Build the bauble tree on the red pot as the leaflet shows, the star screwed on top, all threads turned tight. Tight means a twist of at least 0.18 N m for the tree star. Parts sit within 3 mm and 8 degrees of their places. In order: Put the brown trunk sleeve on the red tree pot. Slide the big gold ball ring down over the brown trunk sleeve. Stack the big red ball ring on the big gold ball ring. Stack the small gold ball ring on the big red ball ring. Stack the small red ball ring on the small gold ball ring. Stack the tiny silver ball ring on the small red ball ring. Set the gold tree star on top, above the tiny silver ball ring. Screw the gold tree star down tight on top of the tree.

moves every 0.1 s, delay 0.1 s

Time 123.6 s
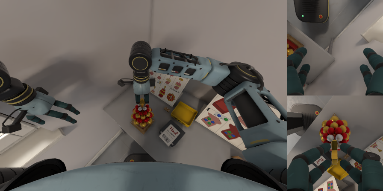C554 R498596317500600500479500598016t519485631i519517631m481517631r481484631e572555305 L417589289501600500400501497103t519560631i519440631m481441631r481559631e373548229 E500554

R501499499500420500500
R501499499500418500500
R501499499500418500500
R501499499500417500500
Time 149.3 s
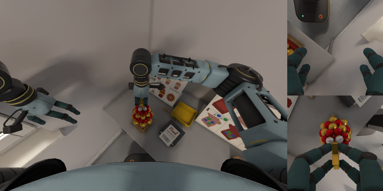C554 R498602317500600500483500401006t519489630i519511631m481513630r481491630e573557305 L417590289501600500400501497103t519560631i519440631m481441631r481559631e373549229 E500554

R501499499500574500500m500464476
R501499499500579500500e500501500
R501499499500581500500
R501499499500581500500
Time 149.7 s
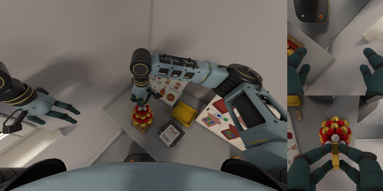C554 R498602317500600500420500440005t519489630i519511631m481513630r481491630e573557305 L417589289501600500400501497103t519560631i519440631m481441631r481559631e373549229 E500554

R501499499500582500500
R501499499500582500500
R501499499500582500500
R501499499501582500500e500501500
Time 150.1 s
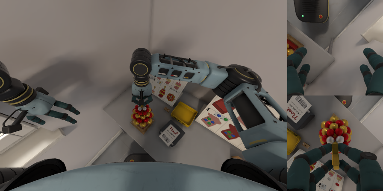C554 R498602317500600500402500522005t519489630i519511631m481513630r481491630e573558305 L417589289501600500400501497103t519560631i519440631m481441631r481559631e373549229 E500554

R501499499500581500500
R501499499500581500500
R501499499500582500500
R501499499500581500500
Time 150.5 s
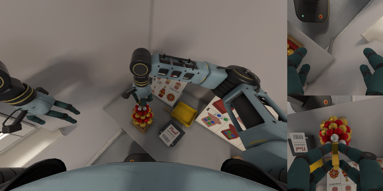C554 R498602317500600500462500593005t519489630i519511630m481513630r481491630e572559305 L417589289501600500400501497103t519560631i519440631m481441631r481559631e373549229 E500554

R502499499500578500500
R501499499501572500500e499501500
R501499500501564500500
R501499500501555500500
